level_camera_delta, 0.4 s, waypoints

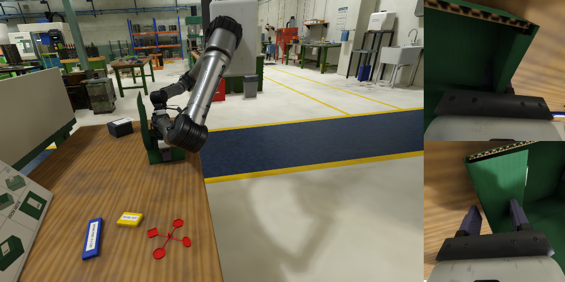R -293 451 1152, 6 95 -29, 21 -30 -93, 56. L -240 506 923, 0 100 0, 22 0 -97, 9. Base. Camera 1332, -2 43 90, 100 6 0

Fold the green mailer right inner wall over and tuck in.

R503522491533499507499 L501505502500500500491 B500500500
